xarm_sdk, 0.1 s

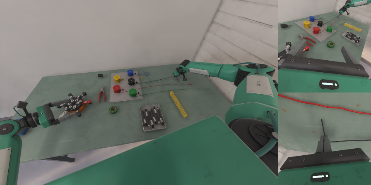R 673 -621 33, 39 -24 -89, 6 97 -23, 1. L 511 248 189, 39 -87 -30, -91 -41 1, 110. Base. Head -20 50. Camera 127 -27 641, 60 -22 -77, -34 -94 0
right.set_servo_cartesian([672.5, -620.9, 32.6, -165.5, 22.9, -178.0])
right.set_gripper_position(6)
left.set_servo_cartesian([510.7, 248.0, 189.0, 177.8, -72.5, -63.6])
left.set_gripper_position(850)
base.move(0.0, 0.0, 0.0)
head.move(-19.8, 50.1)

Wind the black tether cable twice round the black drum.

right.set_servo_cartesian([672.5, -621.2, 32.2, -165.5, 22.9, -178.0])
right.set_gripper_position(153)
left.set_servo_cartesian([510.7, 248.1, 188.9, 177.9, -72.5, -63.7])
head.move(-19.7, 50.1)
